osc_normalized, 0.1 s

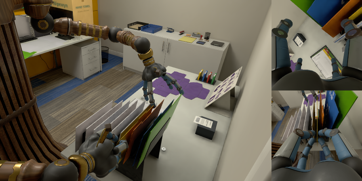R 774 -203 345, 9 88 -46, 51 -44 -74, 22, tips 0 -21 179, 22 0 179, 0 21 179, -23 0 179. L 854 204 347, 52 -10 -85, -20 -98 0, 195, tips 0 109 179, 110 0 179, 0 -110 179, -110 0 179. Base. Camera 988 -654 896, -27 81 -53, 93 35 6

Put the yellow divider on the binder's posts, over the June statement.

[0.015, 0.061, -0.014, 0.000, 0.000, 0.000, 0.88, 0.000, 0.018, 0.001, -0.013, 0.000, 0.001, 0.000, -0.017, 0.002, 0.013, 0.000, 0.004, 0.001, 0.002, -0.001, 0.000, 0.000, 0.000, -1.00, 0.000, 0.000, 0.000, 0.000, 0.000, 0.000, 0.000, 0.000, 0.000, 0.000, 0.000, 0.000, 0.000, 0.000, 0.000]
